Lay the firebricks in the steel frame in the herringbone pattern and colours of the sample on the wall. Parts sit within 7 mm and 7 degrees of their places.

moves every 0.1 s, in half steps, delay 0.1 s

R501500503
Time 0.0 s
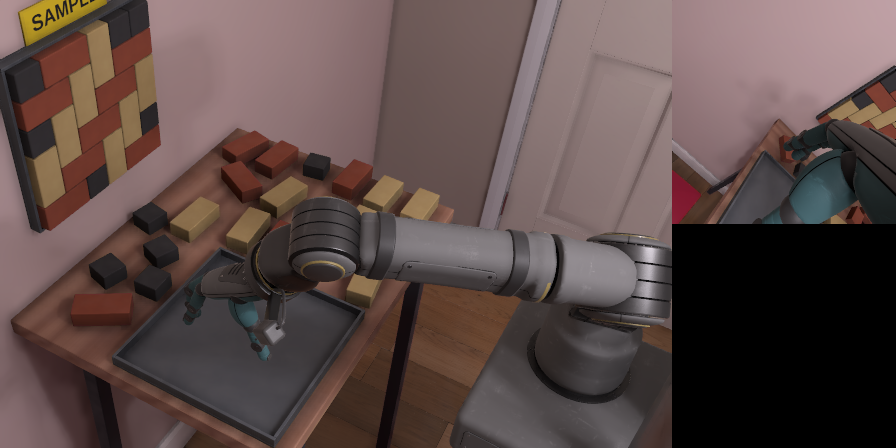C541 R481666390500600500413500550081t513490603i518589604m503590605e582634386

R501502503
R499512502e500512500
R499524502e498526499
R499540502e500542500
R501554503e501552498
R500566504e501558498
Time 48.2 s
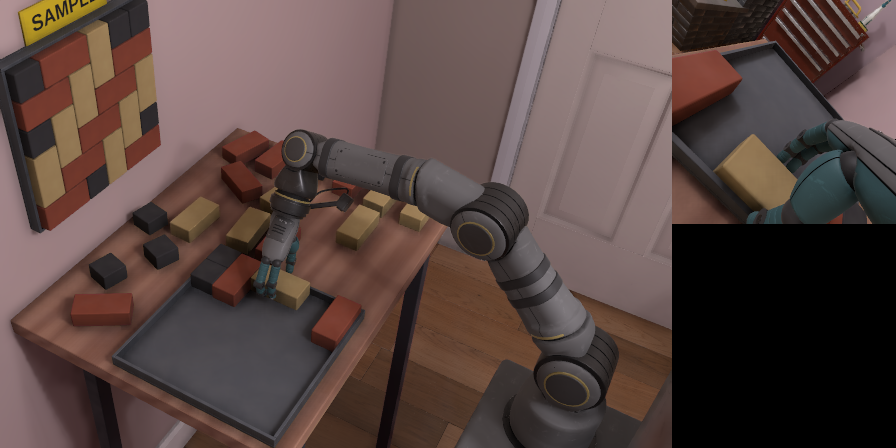C541 R493726471502600502455502411051t513507605i518570605m503571605e566672452

R502446501
R502442501
R502458501
hold
R499490502
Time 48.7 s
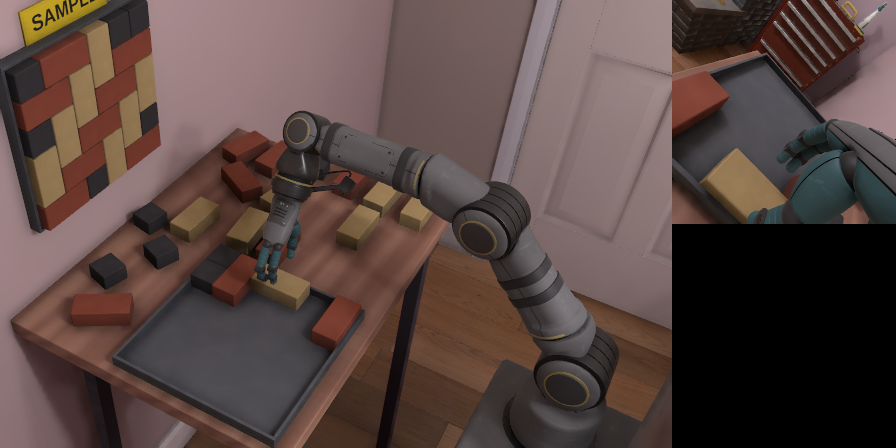C541 R493717471502600502455503411050t513508605i518570605m503571605e566672452

hold
hold
hold
B501500500
B508496502
B522490504
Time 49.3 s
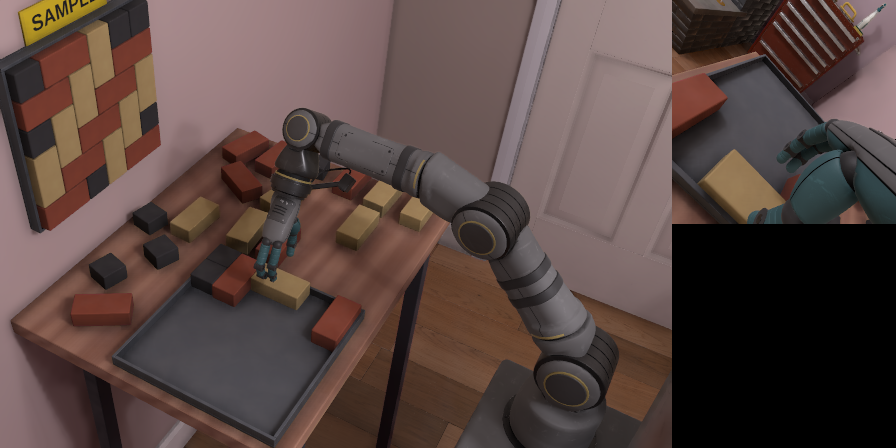C541 R493717471502600502455502411050t513508605i518570605m503571605e565672453

B536484507
B546481509
B549479510
B546480509
B537484507
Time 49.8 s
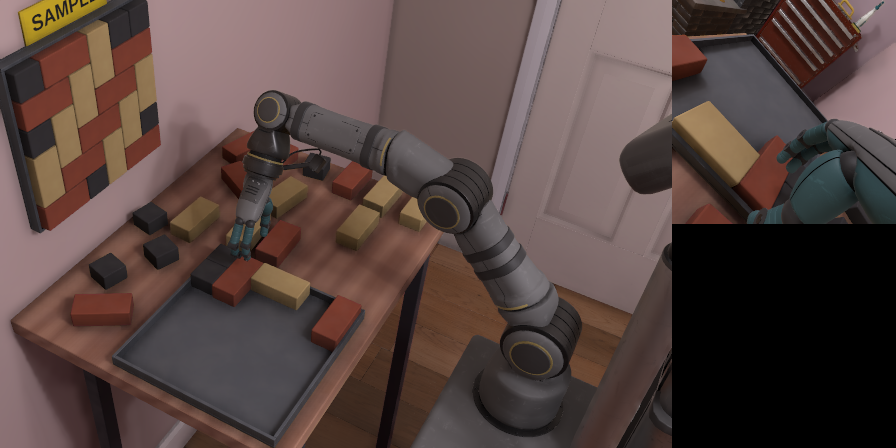C541 R477717486502600502457502410050t513508605i518570605m503571605e550672471

B523491505
hold
R504496495
hold
hold
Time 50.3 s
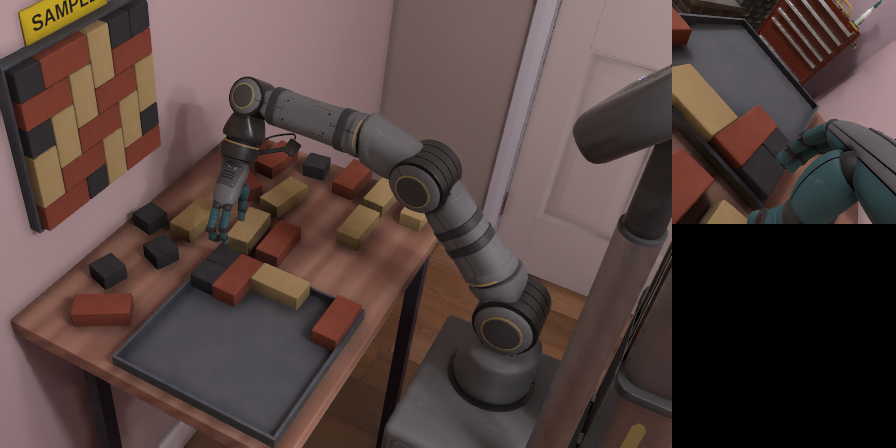C541 R472717491502600502458502409050t513508605i518570605m503571605e546672475

hold
hold
R509494515500510500500
R517488531500520500500
R528488551500534500500
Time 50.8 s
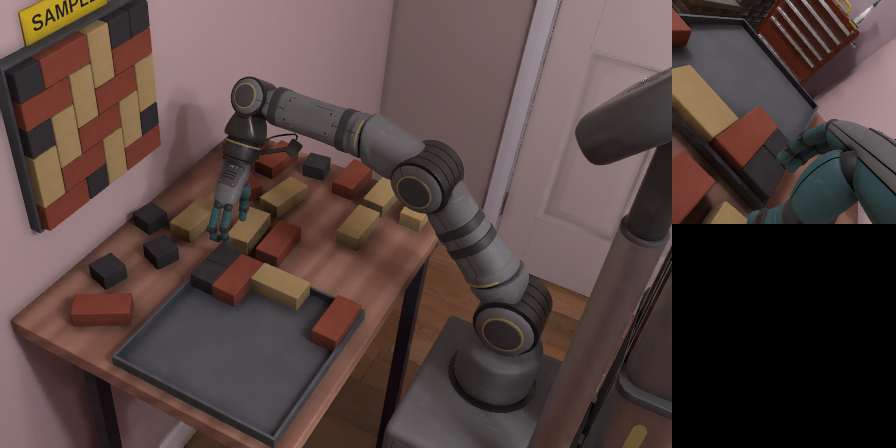C541 R472716492502600502455502411050t513508605i518570605m503571605e547671475

R536492568499542502500
R541496577499548502500
R543498582499552502500
R545498583499554502500
R545500583500554500500
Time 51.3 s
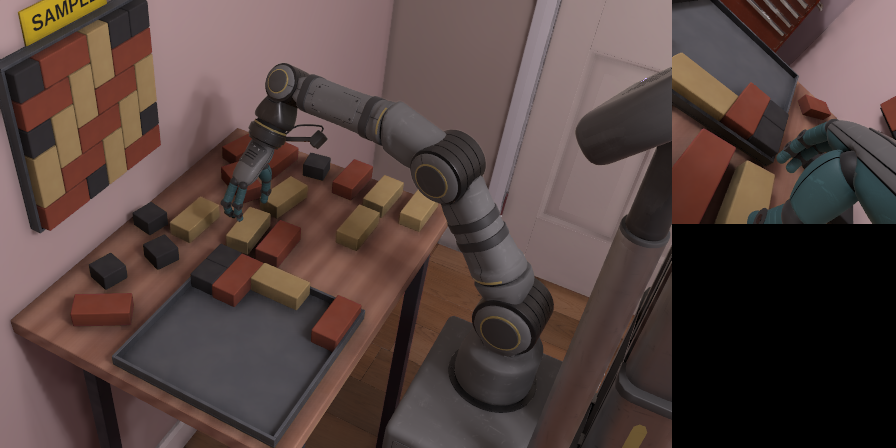C541 R480715506502600501429501429050t513508605i518570605m503571605e554666475

R545500583500554500500
R545500583500554500500
R545498583499554502500
R545498583499554502500
R545500583499554502500
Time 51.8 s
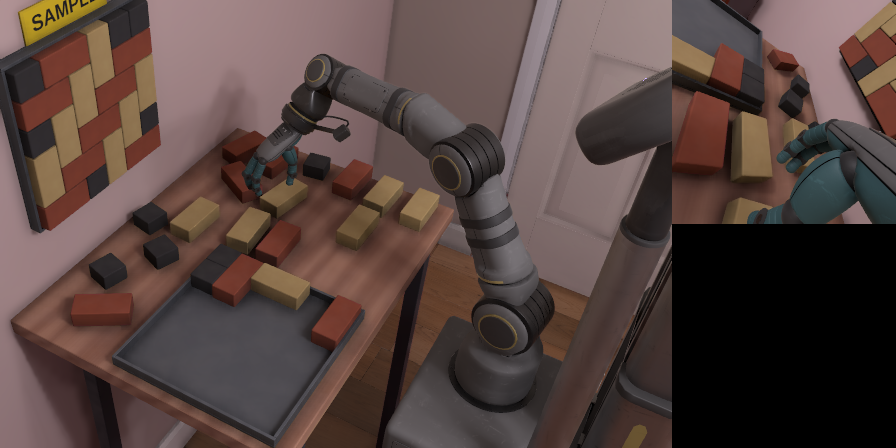C541 R488716521501600500410501456050t513508605i518570605m503571605e559664476

R545500583500552500500
R545500583500552500500
R543498582502552501500
R545498583502554501500
R545500583502554501500
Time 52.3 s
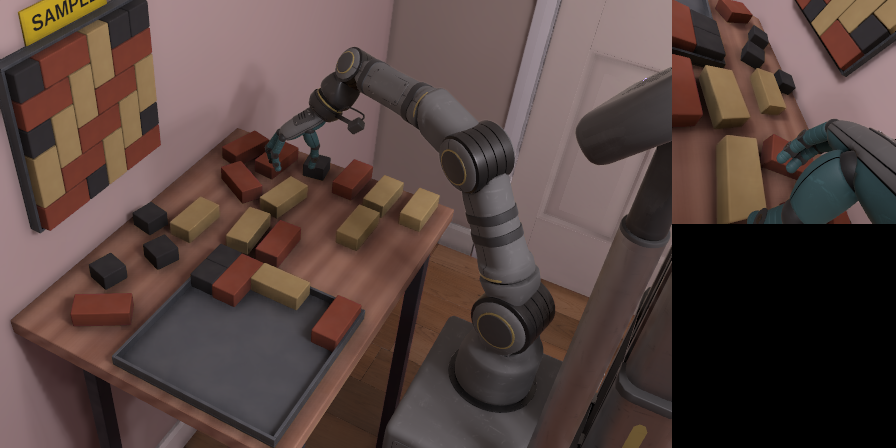C541 R497715538500600499400500494050t513508605i518570605m503571605e563663476

R545506583502554501500
R543514582502552501500
R537528571502546501500
R530538557500538500500
R519532537500526500500
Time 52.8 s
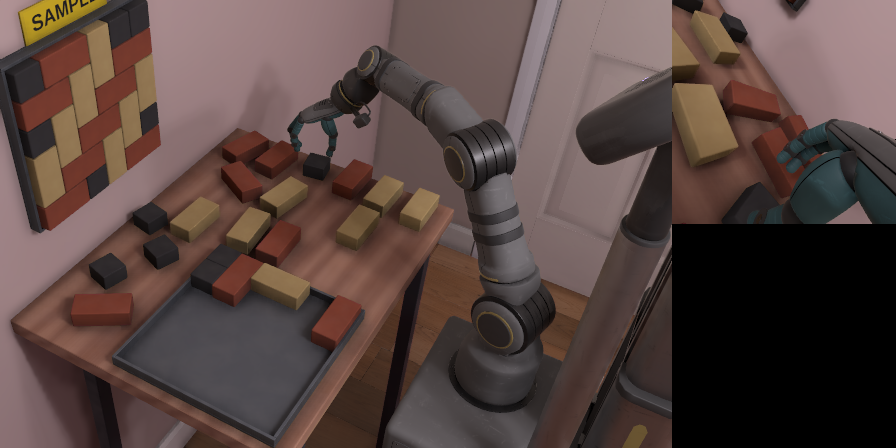C541 R505719553500600500404500527050t513508605i518570605m503571605e564663478

R511520520
hold
hold
hold
hold
R499512502502498501500
